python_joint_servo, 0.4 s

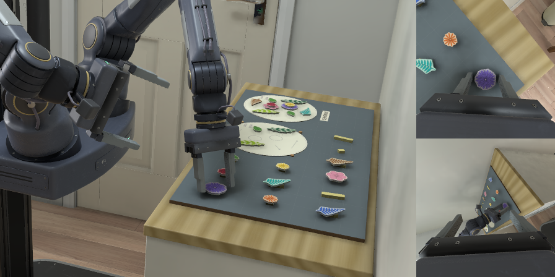R joints -32 -16 -72 114 40 62 159, 371 -344 247, 66 63 -42, -30 -29 -91, 110. L joints -35 55 6 91 -35 32 20, 461 -140 32, 23 -23 -95, -71 -71 0, 60. Torso joints 455. Base. Camera 724 -1320 653, -22 89 -39, 96 27 8
right.servo_j([-0.558, -0.284, -1.265, 1.998, 0.703, 1.080, 2.768])
right.gripper.move(0.110)
left.servo_j([-0.616, 0.957, 0.099, 1.594, -0.609, 0.562, 0.357])
left.gripper.move(0.060)
torso.move(0.455)
base.move(0.000, 0.000, 0.000)

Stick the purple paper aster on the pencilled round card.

left.servo_j([-0.624, 0.965, 0.089, 1.593, -0.614, 0.553, 0.367])
